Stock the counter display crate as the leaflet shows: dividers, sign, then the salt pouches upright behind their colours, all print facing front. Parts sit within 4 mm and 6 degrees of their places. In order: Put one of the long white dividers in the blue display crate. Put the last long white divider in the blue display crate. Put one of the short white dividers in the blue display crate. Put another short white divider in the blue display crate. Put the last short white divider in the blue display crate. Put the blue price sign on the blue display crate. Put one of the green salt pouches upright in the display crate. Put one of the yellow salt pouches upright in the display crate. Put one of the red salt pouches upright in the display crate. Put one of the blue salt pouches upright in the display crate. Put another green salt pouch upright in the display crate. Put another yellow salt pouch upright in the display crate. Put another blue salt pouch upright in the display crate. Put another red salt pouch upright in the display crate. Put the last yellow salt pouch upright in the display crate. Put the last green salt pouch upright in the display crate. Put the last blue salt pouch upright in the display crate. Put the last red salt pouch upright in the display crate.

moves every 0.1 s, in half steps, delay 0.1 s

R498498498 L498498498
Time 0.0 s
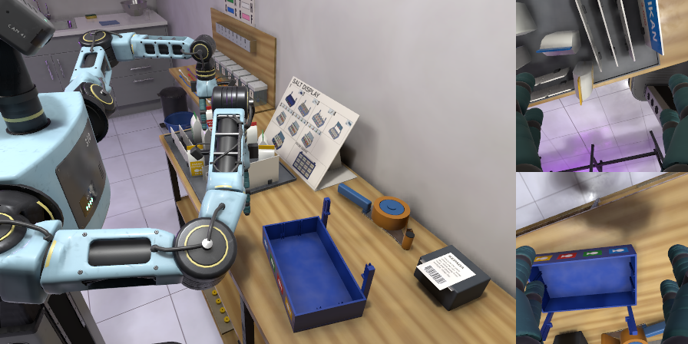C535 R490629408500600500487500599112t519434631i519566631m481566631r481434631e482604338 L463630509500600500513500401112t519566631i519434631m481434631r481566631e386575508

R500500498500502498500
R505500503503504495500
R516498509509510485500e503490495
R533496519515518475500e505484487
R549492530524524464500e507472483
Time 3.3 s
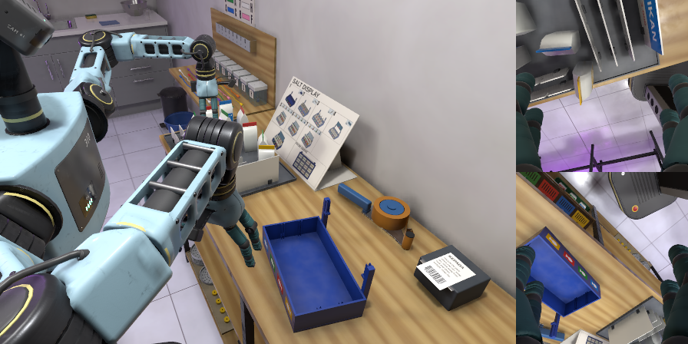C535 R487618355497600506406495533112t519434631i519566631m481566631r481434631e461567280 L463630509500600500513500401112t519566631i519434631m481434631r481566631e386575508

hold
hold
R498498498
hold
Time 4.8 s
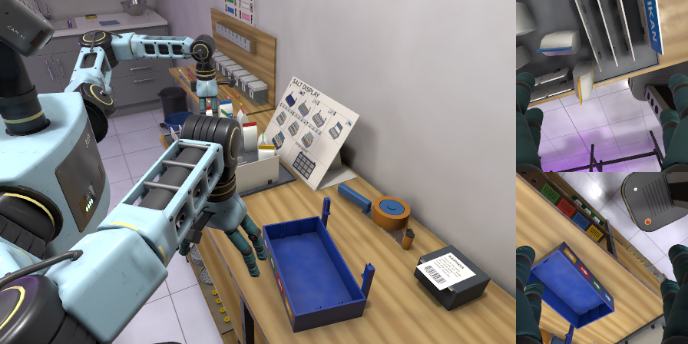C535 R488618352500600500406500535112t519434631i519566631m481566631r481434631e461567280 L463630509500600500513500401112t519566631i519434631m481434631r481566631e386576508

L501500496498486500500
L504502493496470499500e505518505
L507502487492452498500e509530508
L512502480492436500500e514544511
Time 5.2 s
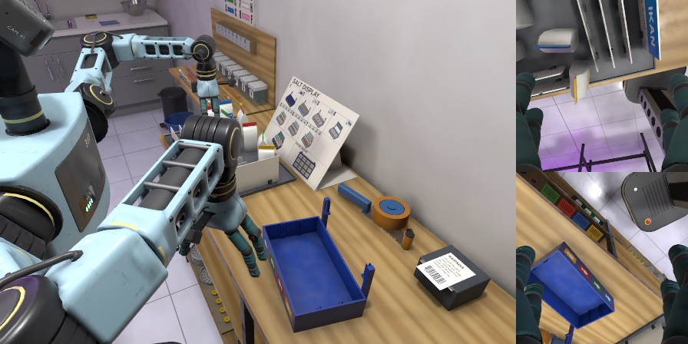C535 R488618352500600500406500535112t519434631i519566631m481566631r481434631e461567280 L464630508500600498528498404112t519566631i519434631m481434631r481566631e387578509

L520500473489422502500e524544511
L525498468489412504500e530548512
L532494462491404506500e543544511
L537486456494400509500e554542507
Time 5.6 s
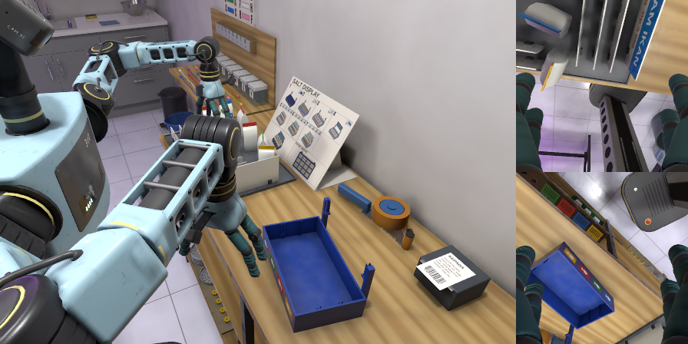C535 R488618352500600500406500535112t519434631i519566631m481566631r481434631e461567280 L468630503502600491572493431112t519566631i519434631m481434631r481566631e391586511

L542480453496398511500e562534504
L542472453500400510500e567526503
Re500496500 L542464455504404509500e566510499
Re500498502 L537462460509410508500e562498496
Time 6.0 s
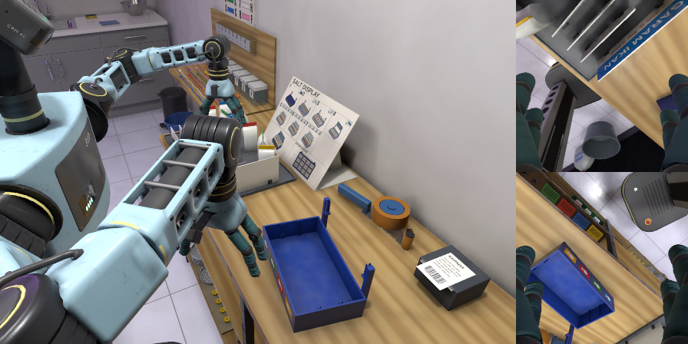C535 R488618352500600500406500535112t519434631i519566631m481566631r481434631e461566280 L476626496500600491599498484112t519566631i519434631m481434631r481566631e402590511

L531458466511420506500e556492493
L524460472511432504500e549488491
L519466477510446502500e536486493
L511476486508462500500e525488495
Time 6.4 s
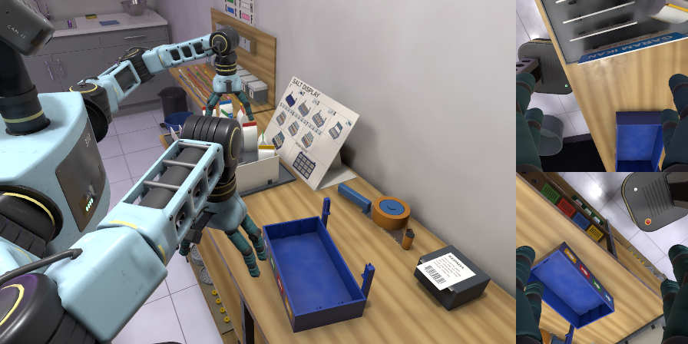C535 R488618352500600500406500535112t519434631i519566631m481566631r481434631e461566280 L481620491500600498596501528112t519566631i519434631m481434631r481566631e411589510

L506486491506478499500e515492497
hold
L498496498
hold
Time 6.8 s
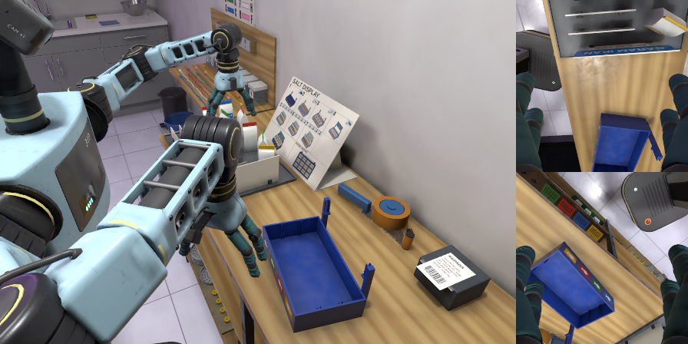C535 R488618352500600500406500535112t519434631i519566631m481566631r481434631e461566280 L482618490500600500593500537112t519566631i519434631m481434631r481566631e413587510

hold
hold
hold
L496498497
hold
hold
L496498497
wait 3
B500503501
B501510504
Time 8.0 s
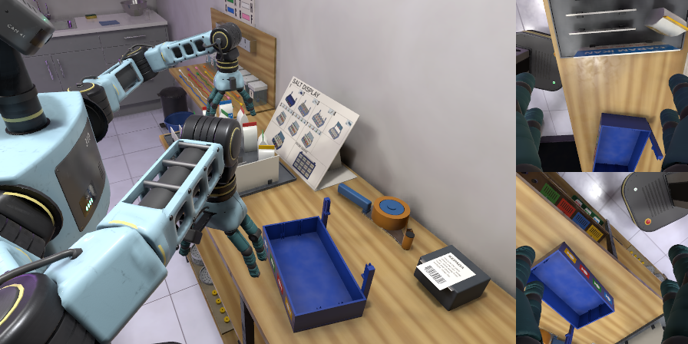C535 R488618352500600500406500535112t519434631i519566631m481566631r481434631e461566280 L482618490500600500593500537112t519566631i519434631m481434631r481566631e412587510

B502519508
B503527512
B503534515
B503541517
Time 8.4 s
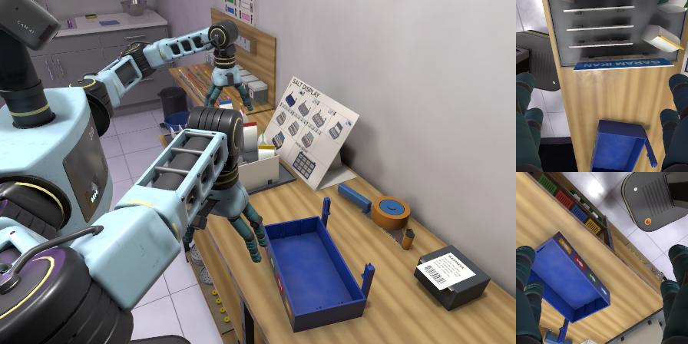C535 R488618362500600500405500532112t519434631i519566631m481566631r481434631e463566289 L479617500500600501592500539112t519566631i519434631m481434631r481566631e410587517

B504547520
B504553522
B505557524
B505561526
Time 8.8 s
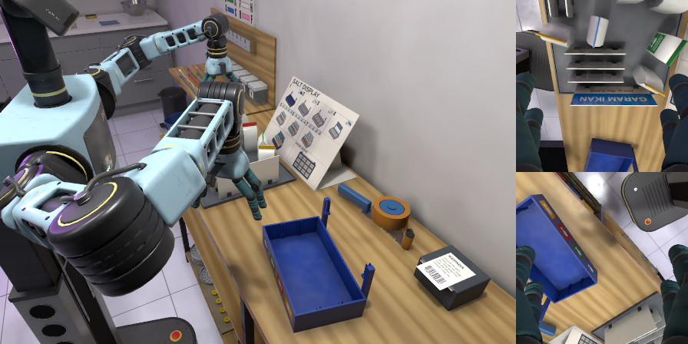C535 R488618389500600500404500527112t519434631i519566631m481566631r481434631e467566312 L470618526500600501589500545112t519566631i519434631m481434631r481566631e401587537

B505563528
B505566528
B505566528
B505566528
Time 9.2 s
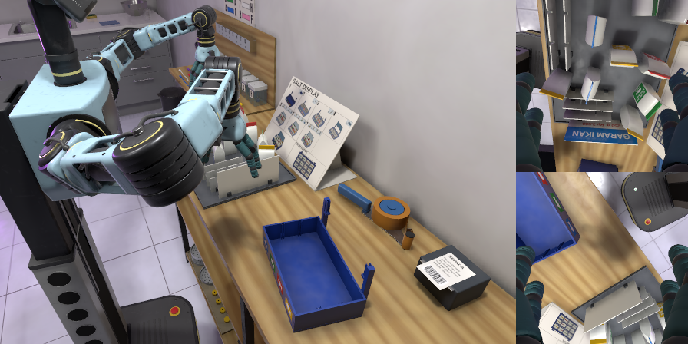C535 R485618428500600500402500518112t519434631i519566631m481566631r481434631e471566353 L455618563500600500585500553112t519566631i519434631m481434631r481566631e383587571

B505564527
B505562526
B504558525
B504553523
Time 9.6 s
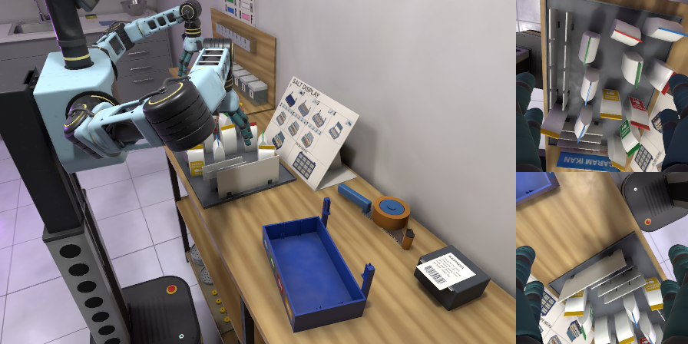C535 R480618458500600500401500511112t519434631i519566631m481566631r481434631e471566378 L441618590500600500581500558112t519566631i519434631m481434631r481566631e370587590

B504548520
B504542518
B503536515
B503528512
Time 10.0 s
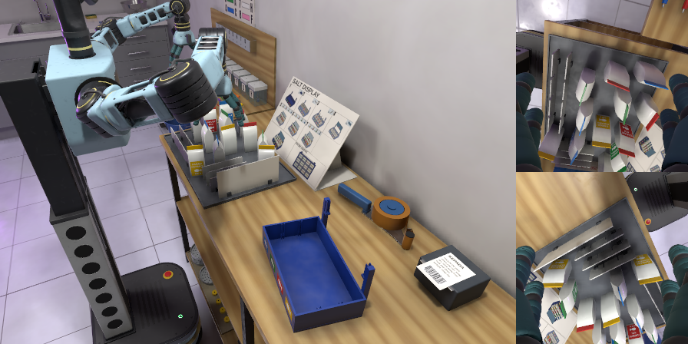C535 R474618482500600500400500505112t519434631i519566631m481566631r481434631e470566403 L427618612500600500578500563112t519566631i519434631m481434631r481566631e356587609

B502520509
B501512506
hold
hold
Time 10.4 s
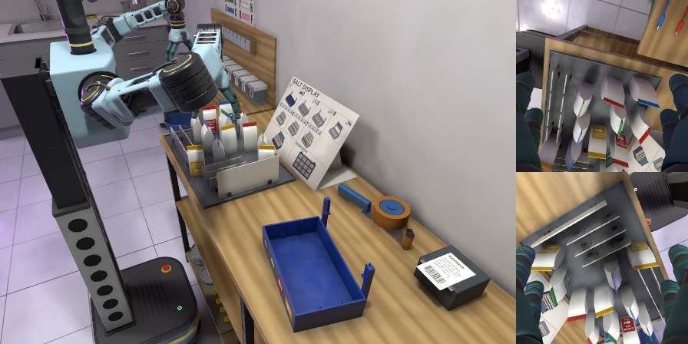C535 R471618492500600500400500503112t519434631i519566631m481566631r481434631e469567414 L422618621500600500576500565112t519566631i519434631m481434631r481566631e350587617

hold
hold
hold
hold
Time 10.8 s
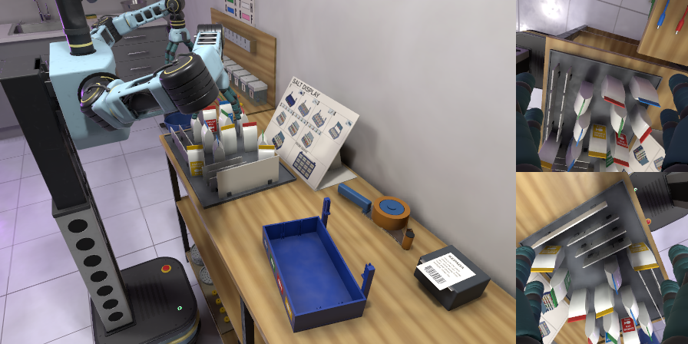C535 R471618491500600500400500503112t519434631i519566631m481566631r481434631e469566415 L422618620500600500576500565112t519566631i519434631m481434631r481566631e350587617

hold
hold
hold
R490508508500498500500t500508500i500492500m500492500r500508500
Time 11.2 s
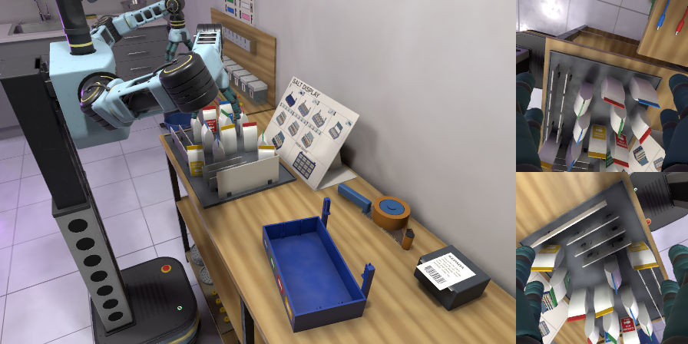C535 R471618491500600500400500503112t519434631i519566631m481566631r481434631e469566415 L422618620500600500576500565112t519566631i519434631m481434631r481566631e350587617

R479520522500494500500t500512500i500488500m500488500r500512500
R462542547500490500500t500512500i500488500m500488500r500512500
R447560569500484500500t500511500i500489500m500489500r500511500
R434576587500482500500t500511500i500489500m500489500r500511500
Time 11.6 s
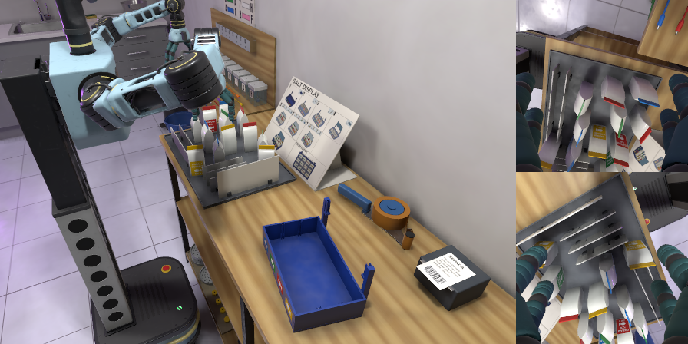C535 R466624498500600499400500498090t519447631i519554631m481554631r481446631e472566422 L422618620500600500576500565112t519566631i519434631m481434631r481566631e350587617

R428582594502478500500t500511500i500489500m500489500r500511500
R423586597502478500500t500511500i500489500m500489500r500511500e521508627
R423586597504478501500t500511500i500489500m500489500r500511500
R421586596504478501500t500511500i500489500m500489500r500511500
